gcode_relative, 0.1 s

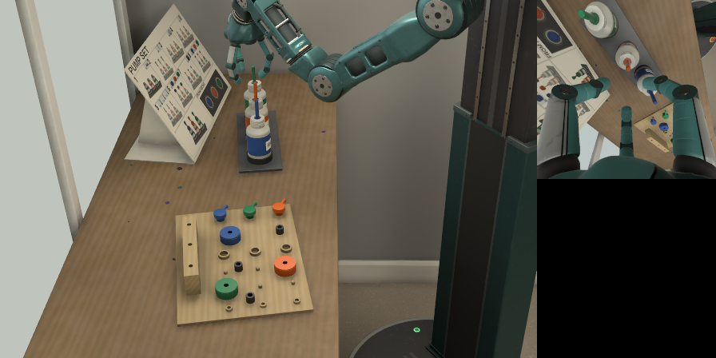R 269 -502 218, 0 -1 -100, 11 99 -1, 55, tips 0 -36 152, 31 18 152, -31 18 153. Base. Camera 1084 1072 1094, -40 -73 -56, -86 51 -5

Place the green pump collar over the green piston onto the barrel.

G91 G1 X13.9 Y20.3 Z-1.2 A0.1 B0.0 C0.6 S55.4
